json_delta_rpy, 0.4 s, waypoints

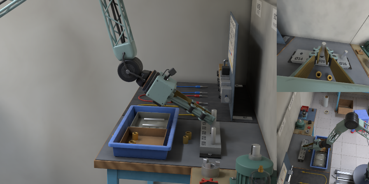R 1038 -38 93, 87 -3 -50, -3 -100 0, 19. Camera 974 -1686 609, -11 96 -25, 99 12 1

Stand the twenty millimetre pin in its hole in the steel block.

{"arm": {"position": {"x": -0.1, "y": 0.0, "z": -9.0}, "rotation": {"roll": -0.2, "pitch": 0.2, "yaw": -0.1}, "grip": 0.00}}
